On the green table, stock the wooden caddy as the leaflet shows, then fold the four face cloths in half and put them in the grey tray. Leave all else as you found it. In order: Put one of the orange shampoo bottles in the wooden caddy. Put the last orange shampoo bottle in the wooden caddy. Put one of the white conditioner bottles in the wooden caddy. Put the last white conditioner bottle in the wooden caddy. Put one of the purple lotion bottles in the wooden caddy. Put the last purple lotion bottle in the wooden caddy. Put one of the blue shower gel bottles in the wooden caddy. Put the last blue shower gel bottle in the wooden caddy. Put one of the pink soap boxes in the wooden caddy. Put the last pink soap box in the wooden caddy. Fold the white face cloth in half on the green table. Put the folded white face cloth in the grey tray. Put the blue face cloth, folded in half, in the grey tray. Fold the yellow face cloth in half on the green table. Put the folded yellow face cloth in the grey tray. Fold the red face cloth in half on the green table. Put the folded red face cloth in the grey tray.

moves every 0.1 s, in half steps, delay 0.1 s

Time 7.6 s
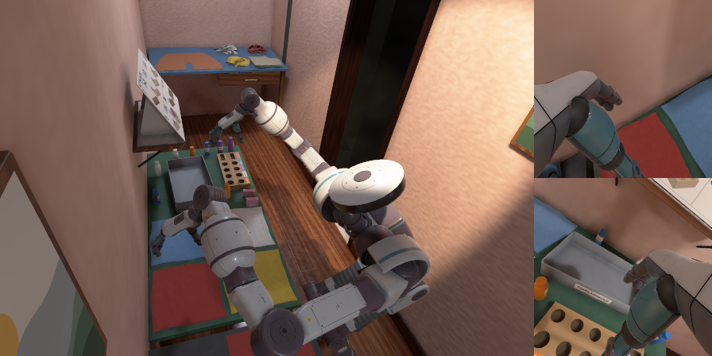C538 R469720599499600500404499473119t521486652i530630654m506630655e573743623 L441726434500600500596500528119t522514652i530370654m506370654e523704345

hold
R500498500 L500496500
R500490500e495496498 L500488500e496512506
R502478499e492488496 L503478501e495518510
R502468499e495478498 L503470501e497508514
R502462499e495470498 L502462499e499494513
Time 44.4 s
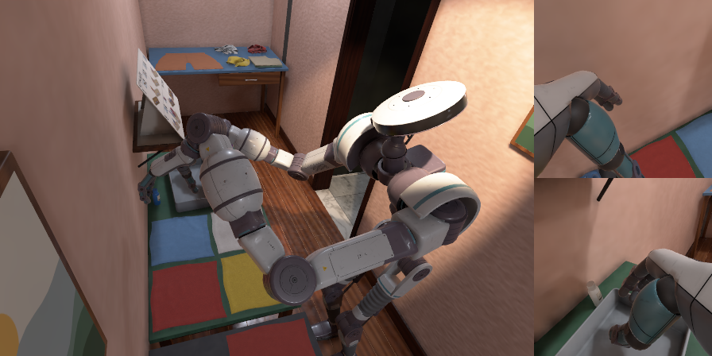C538 R408743597450577459437501578052t521522653i530594655m505594655e558740580 L441664434500600501596500528119t522514652i530370654m506370654e528670365

R414520504
R424518503
R435514503
R448512502
R460508500
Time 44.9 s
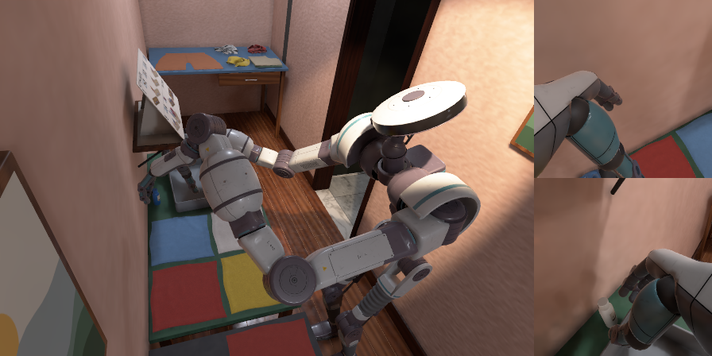C538 R389747598450577459437501578052t521522653i530594655m505594655e543733575 L440664434500600501596500528119t522514652i530370654m506370654e528670365

R474506499
R485504499
R492504501
hold
hold
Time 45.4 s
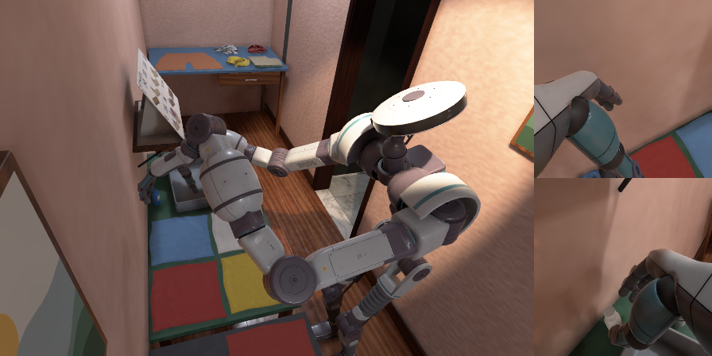C538 R382749599450577460438500578052t521522653i530594655m505594655e537730573 L441664434500600501596500528119t522514652i530370654m506370654e528670365

hold
R499504498
R494510496
R488518492
R485526488
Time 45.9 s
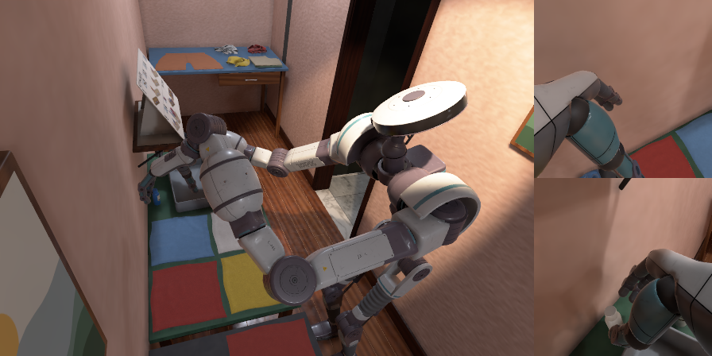C538 R381750598450577460438500578052t521522653i530594655m505594655e536730572 L441664434500600501596500528119t522514652i530370654m506370654e528670365

R484532485
R482532485
R484532487
R488532492
R492528495
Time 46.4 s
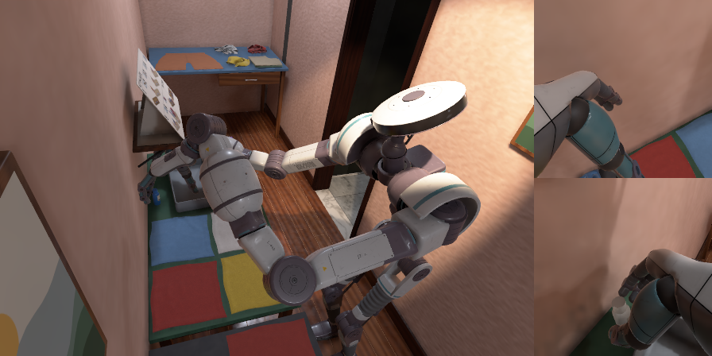C538 R377759594450577460438500578052t521522653i530594655m505594655e533730567 L441664434500600501596500528119t522514652i530370654m506370654e528670365

R494520496
R497514497
R499508498
hold
R500502500
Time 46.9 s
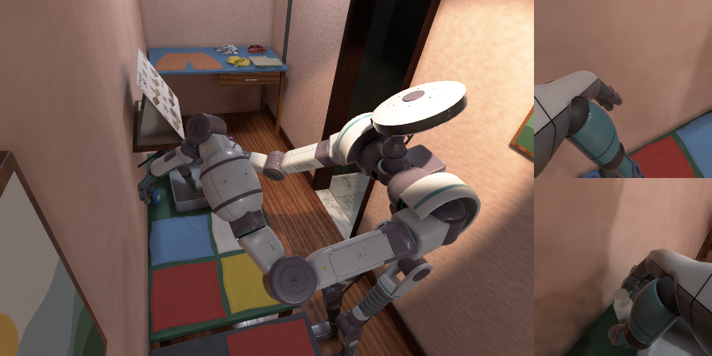C538 R376763594450577460438500578052t521522653i530594655m505594655e532730566 L441664434500600501596500528119t522514652i530370654m506370654e528670365

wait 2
Rt501503500i500498500m500498500
Rt501506500i500495500m500495500
Ri500495500m500495500
Rt500504500i500495500m500495500
Rt500504500i500495500m500495500
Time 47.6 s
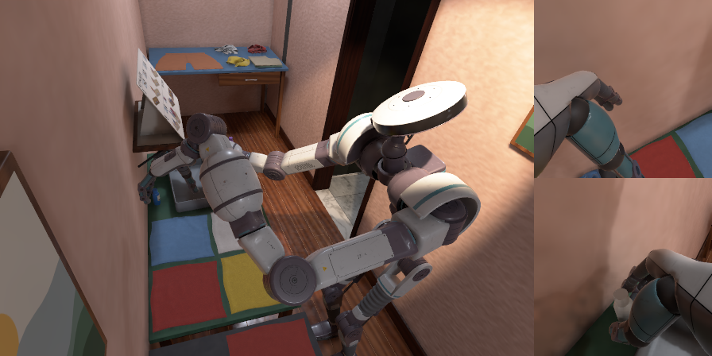C538 R376763594450577460438500578040t522527653i530588655m505589655e532730566 L441664434500600501596500528119t522514652i530370654m506370654e528670365

Ri500495500m500495500
Rt500504500i500495500m500495500
Rt500504500i500495500m500495500
Rt499504500i500495500m500495500
Rt499504500i500495500m501500500
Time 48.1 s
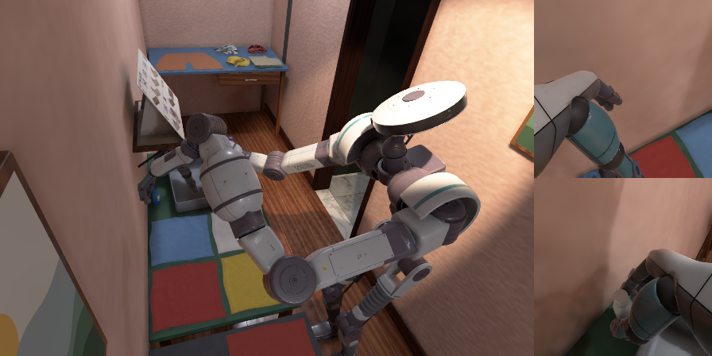C538 R376763594450577460438500578029t522532653i530581655m505582655e532730566 L441664434500600501596500528119t522514652i530370654m506370654e528670365

Rt500499500i500495500
Rt500502499i500498499m500497499
R500500500t500508498i500496498m500495499
Rt501510498
Rt501510498i500495499
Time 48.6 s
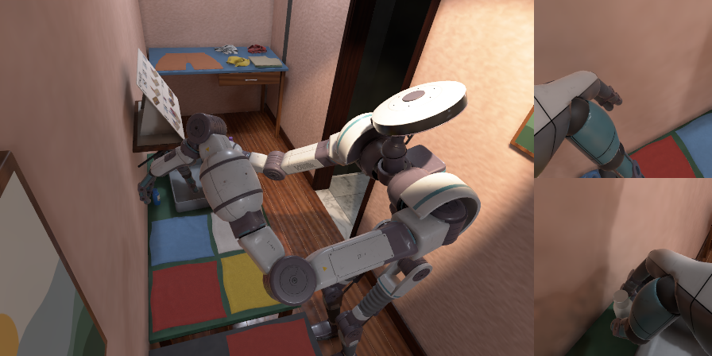C538 R376763594450577460438500578025t522533653i530578654m506581655e532730566 L441664434500600501596500528119t522514652i530370654m506370654e528670365

Rt501510498m500496499
hold
hold
R500494500499500503500
R501488502
R503476503498500505500
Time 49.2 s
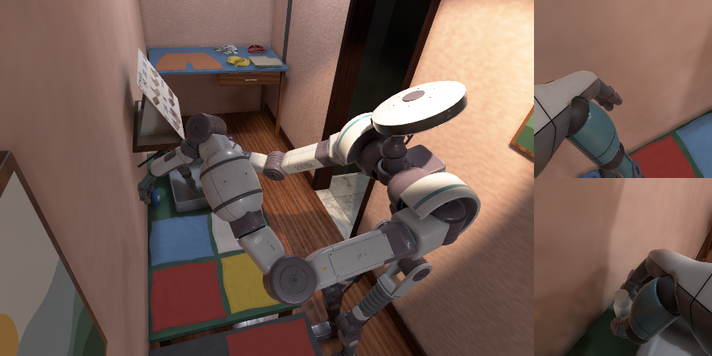C538 R376763594449576460438500578025t522534653i530578655m506581655e532730566 L441664434500600501596500528119t522514652i530370654m506370654e528670365

R503462503496500506500
R508450505491500510500
R511442507488500515500t500511498i499494498m500495498
R521442511487500516500t501512497i499493498
R533444513487498516500t501514497i499492498m500494498
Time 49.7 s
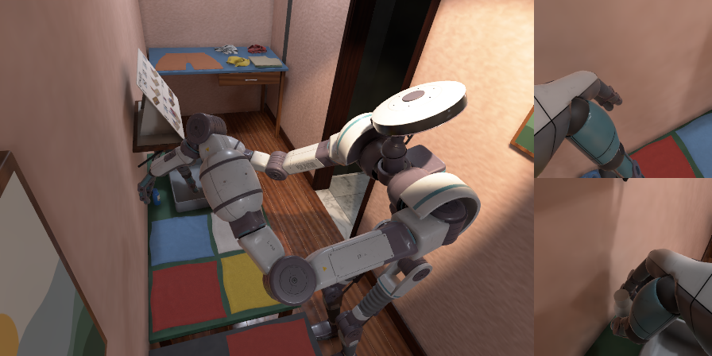C538 R377751595443570456438499579024t522534653i530578654m506581655e535732568 L440664434500600501596500528119t522514652i530370654m506370654e528670365

R551464515492496512500e556522535
R568486515496492506500e568524539
R576496515498492501500e569524536
R575496513499492498500
R575500506501490497500
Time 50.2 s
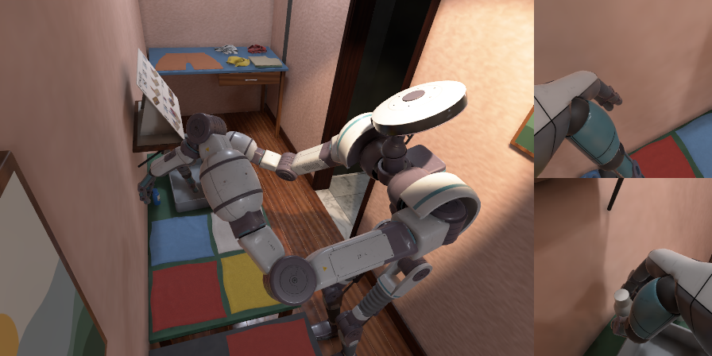C538 R392743598440562450435499576024t522535653i529578655m505581655e550738576 L441664434500600501596500528119t522514652i530370654m506370654e528670365

R575500502501488497500
R576500497502488495500
R575500496504488494500
R574500494506488493500
R574500494506488493500
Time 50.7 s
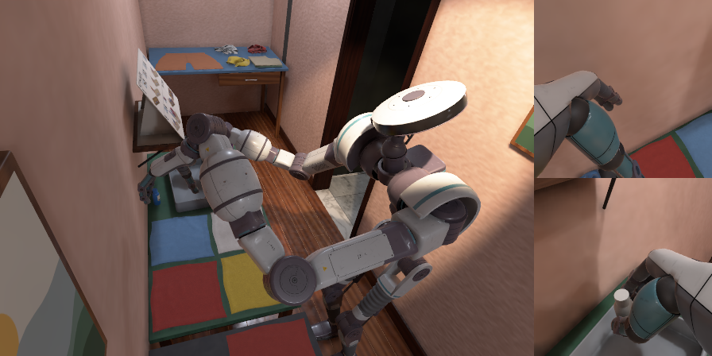C538 R412742598446565447429499570024t522535653i529578655m505581655e569742584 L441664434500600501596500528119t522514652i530370654m506370654e528670365

R574500494506488493500t500513496
R574500492506488493500
R574500492505488492500
R574502492505486492500
R574502492506486493500
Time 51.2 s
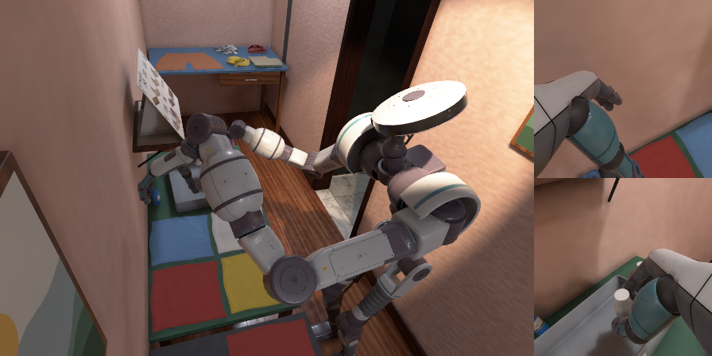C538 R433742596455571446423499563024t521535653i529578655m505581655e586743590 L441664434500600501596500528119t522514652i530370654m506370654e528670365

R576504491504488494500
R575506489503488497500
R575508489503488497500
R572508488501488497500
R570508489501488497500
